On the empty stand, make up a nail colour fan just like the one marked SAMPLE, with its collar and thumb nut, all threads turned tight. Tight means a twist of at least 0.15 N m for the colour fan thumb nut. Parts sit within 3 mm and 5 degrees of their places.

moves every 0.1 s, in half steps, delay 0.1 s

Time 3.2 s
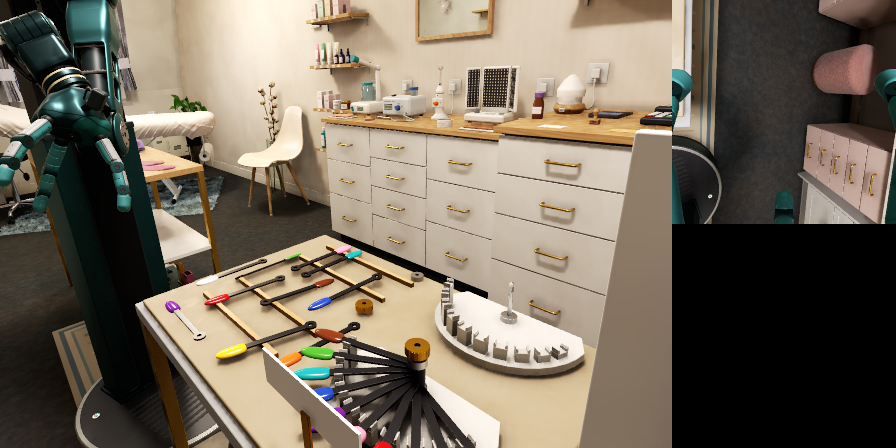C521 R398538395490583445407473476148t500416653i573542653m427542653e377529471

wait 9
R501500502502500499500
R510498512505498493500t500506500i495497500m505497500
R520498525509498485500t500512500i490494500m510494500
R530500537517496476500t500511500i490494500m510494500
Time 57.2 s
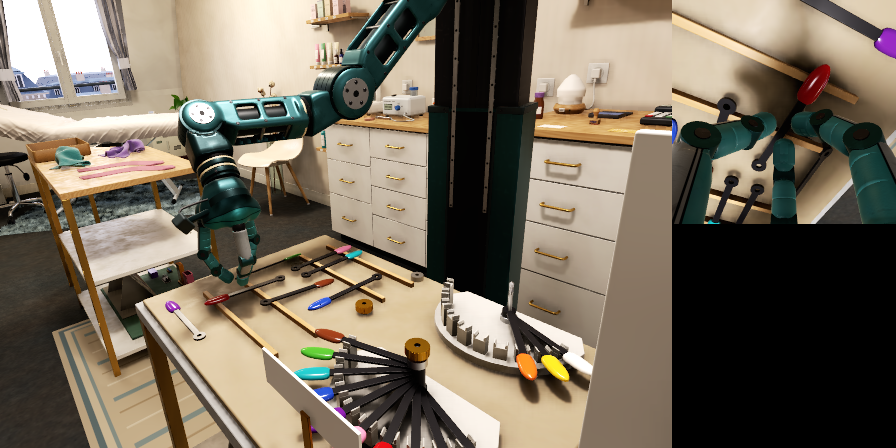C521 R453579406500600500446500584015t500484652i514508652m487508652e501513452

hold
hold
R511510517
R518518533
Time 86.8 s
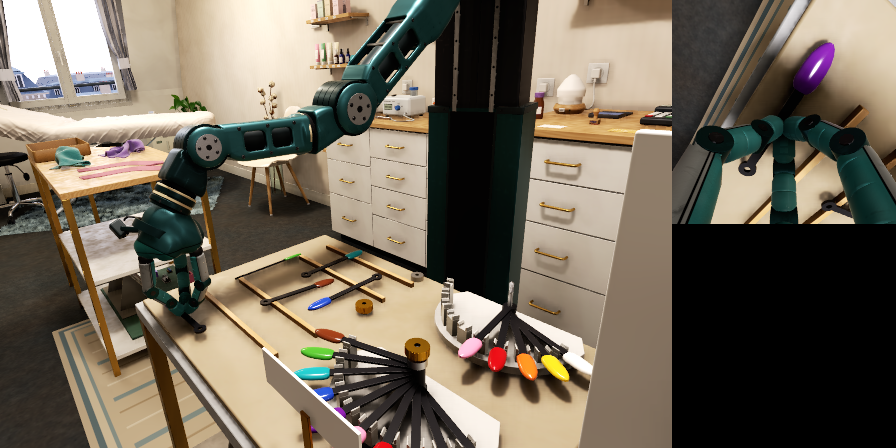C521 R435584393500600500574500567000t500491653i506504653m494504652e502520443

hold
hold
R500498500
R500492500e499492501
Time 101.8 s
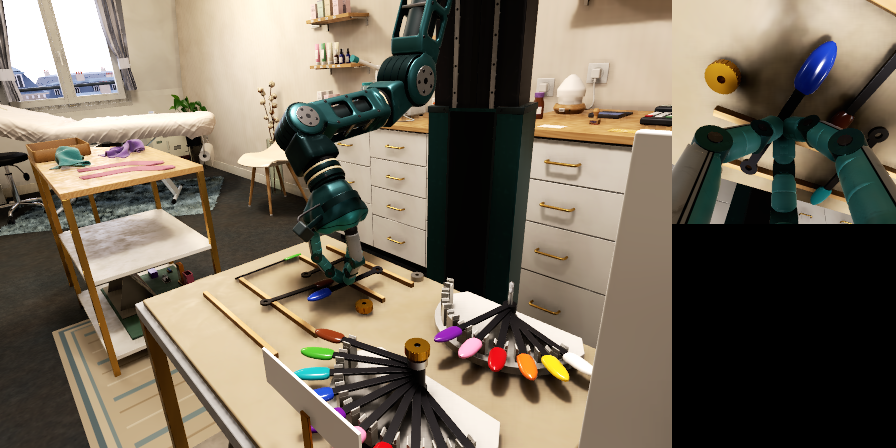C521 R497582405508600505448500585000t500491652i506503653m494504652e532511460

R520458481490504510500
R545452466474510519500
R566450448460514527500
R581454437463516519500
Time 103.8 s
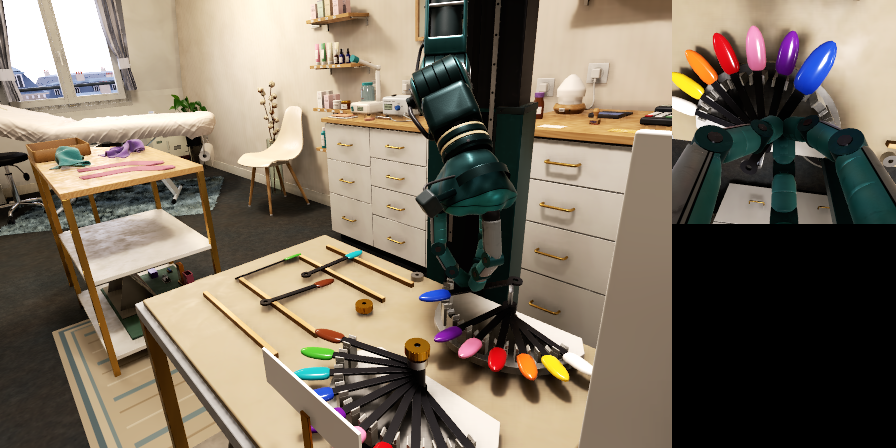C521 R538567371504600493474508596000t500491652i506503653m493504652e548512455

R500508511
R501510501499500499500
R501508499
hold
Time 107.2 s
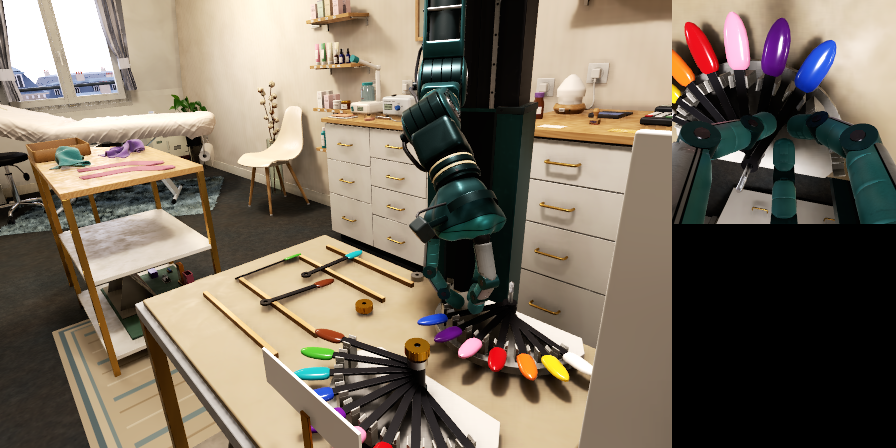C521 R538577373506599488475513596013t500484652i511506651m487508652e548514460

R497500500i506503502
R497494500500496500500
R492482500496486504500i506504502
R484474501490472507500i506503502
R477476502480458514500i501501500
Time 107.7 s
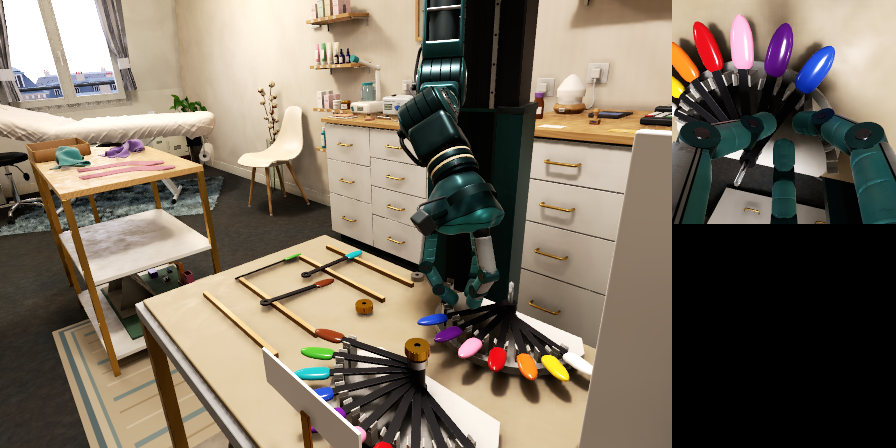C521 R536573373505599485464516592017t500484652i516509653m487508652e548514460

R470480504470448523500i498499500
R464486506465440533500
R462492509465434542500
R457494510469432549500i498499499
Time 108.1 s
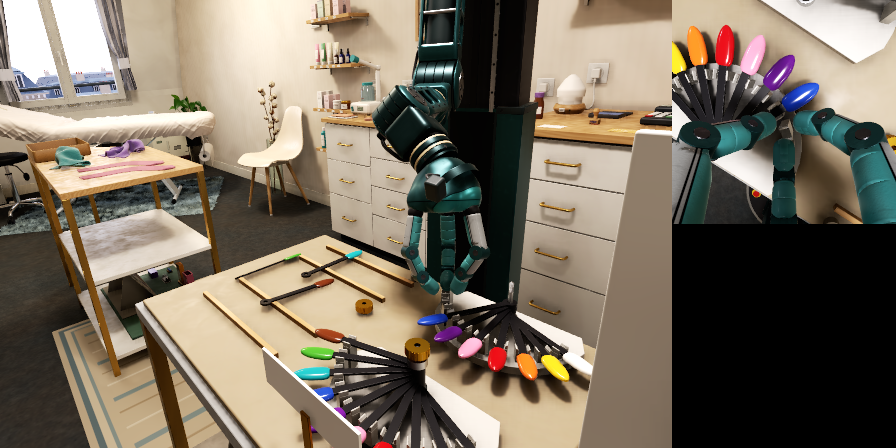C521 R528570374493592461424521562016t500484652i515509653m487508652e547515466

R453496514476432556500
R450498517489432561500
R449500524499432562500
R447502531511432561500
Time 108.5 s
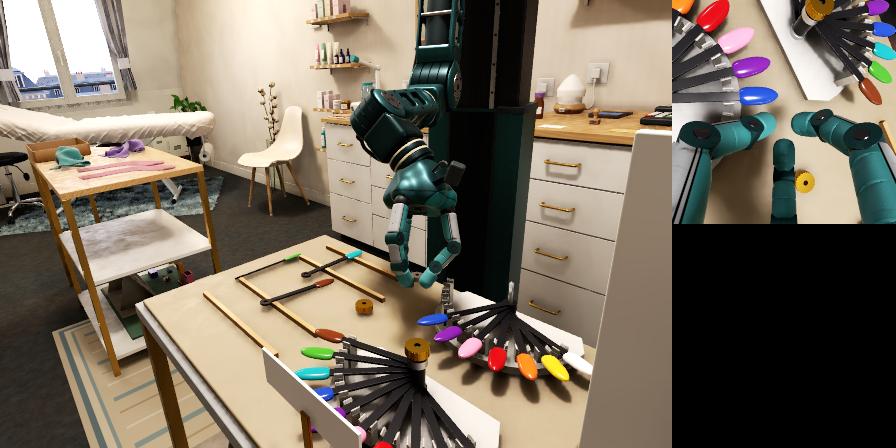C521 R517569378480581444402485514015t500484652i514508652m487508652e546515468

R448502538521432560500
R449502546527434557500
R451504553530434557500
R455506560531434556500
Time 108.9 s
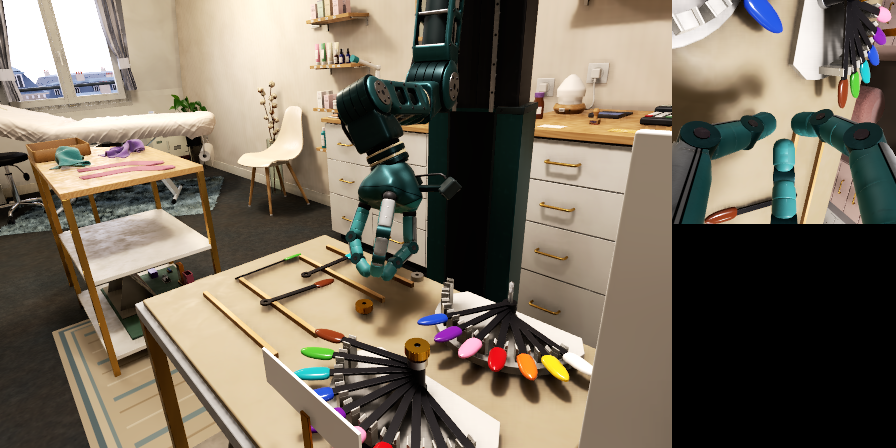C521 R507570387474580446419452467015t500484652i514508652m487508652e545515467

R460506568536434555500
R466506574543434548500
R470506576549432539500
R474508577555432528500
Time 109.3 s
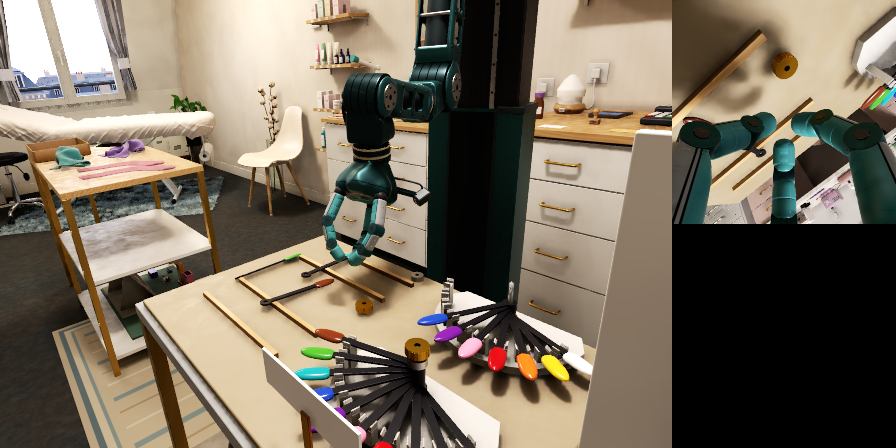C521 R498571404471585457476450417015t500484652i514508652m487508652e547516470

R478510576558430517500
R483512575556430504500
R487512573554430493500
R491514569547430486500
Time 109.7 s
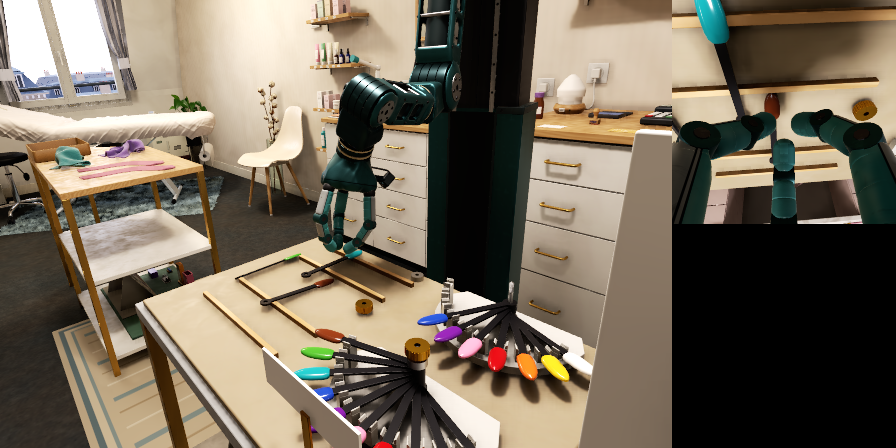C521 R496574420482596479521483404015t500484652i514508652m487508652e547516470

R496518562540436481500
R497520549527450485500
R499520534512464492500
R501514518504480496500
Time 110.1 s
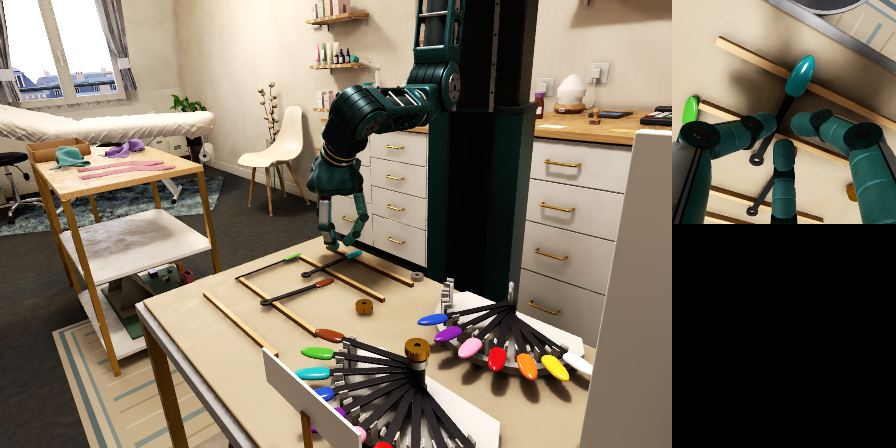C521 R495578434500600500562500421015t500484652i514508652m487508652e547516472

hold
R500500500
hold
R499502496
R491510479
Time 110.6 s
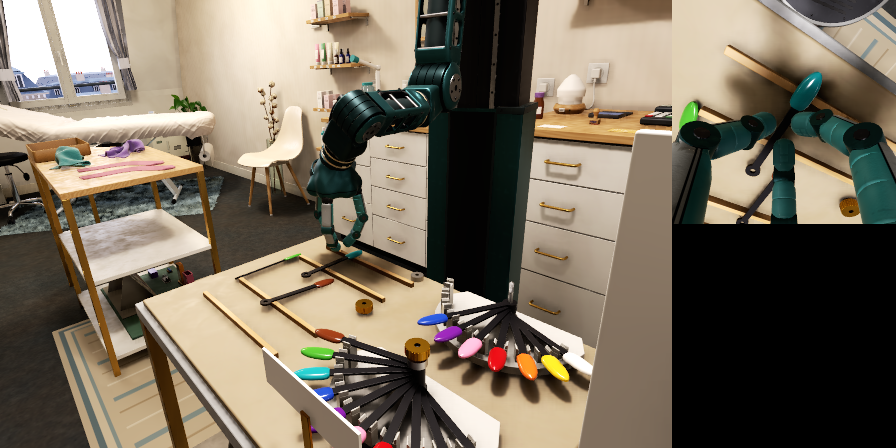C521 R495579434500600500564500423015t500484652i514508652m487508652e547516472

R482516464499502501500
R485516467
R492514483
R497514494
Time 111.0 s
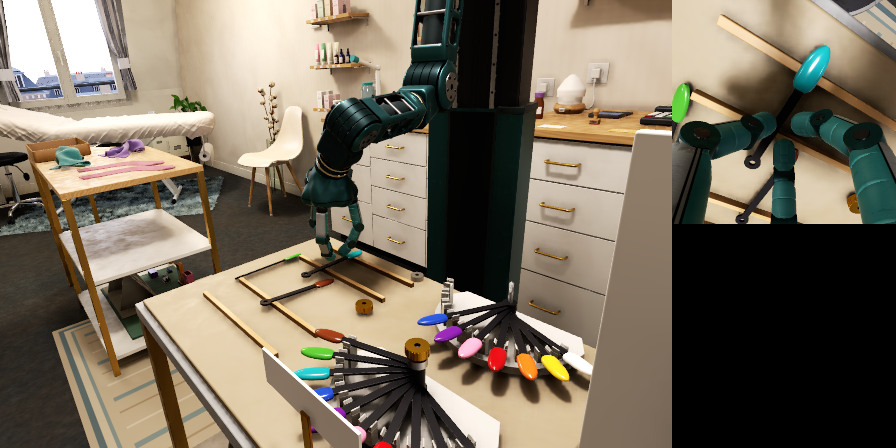C521 R493582429500600500563500422015t500484652i514508652m487508652e544515467

R500512500
R501508501
R500506500
hold
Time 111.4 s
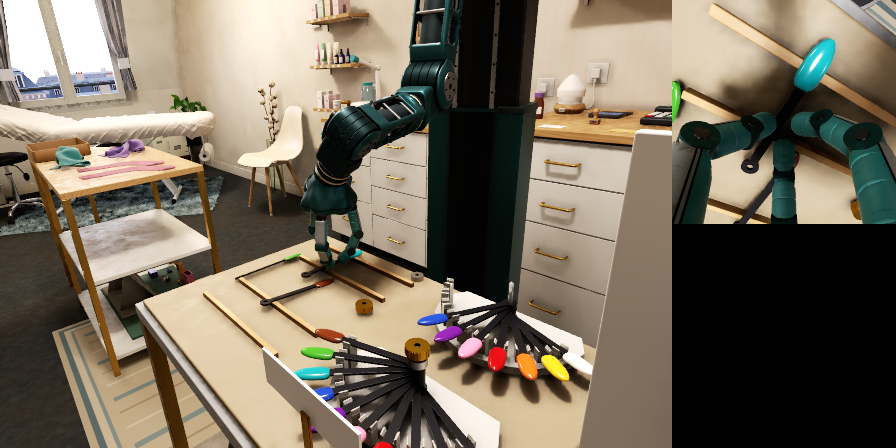C521 R492585428500600500563500422015t500484652i514508652m487508652e543515466

hold
hold
hold
Rt500502500i498499500m502499500
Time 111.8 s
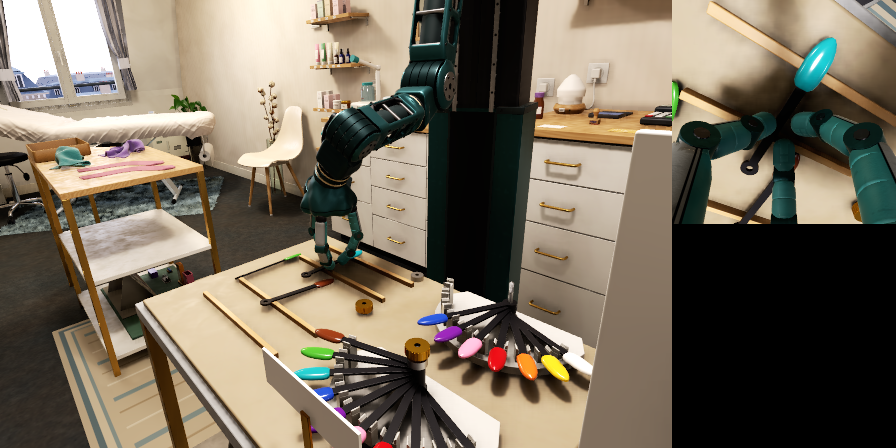C521 R492585428500600500563500422015t500484652i514508652m487508652e543515466

Rt500504500i496498500m504498500
hold
Rt500504500i496498500m504498500
Rt500504500i496498500m504498500
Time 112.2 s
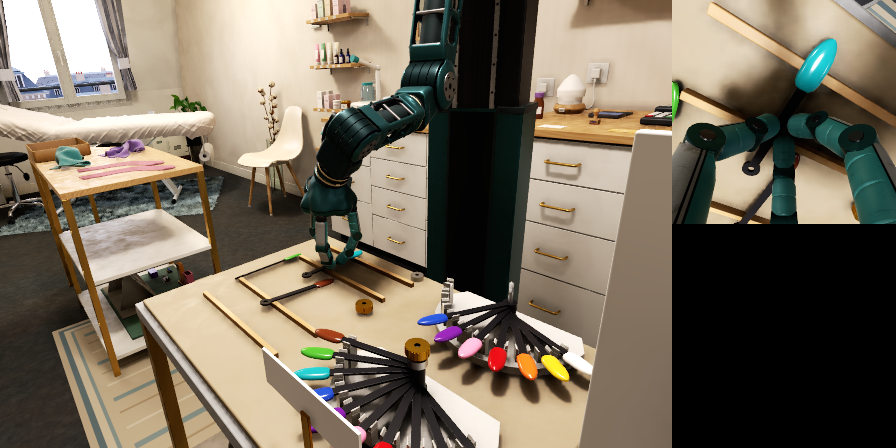C521 R492585428500600500563500422008t500487652i511506652m490506652e543515466

Rt500504500i496498500m504498500
Rt500505500i496498500m504497500
Rt500505500i501500500m505497500
Rt500503500i499499499m503498499
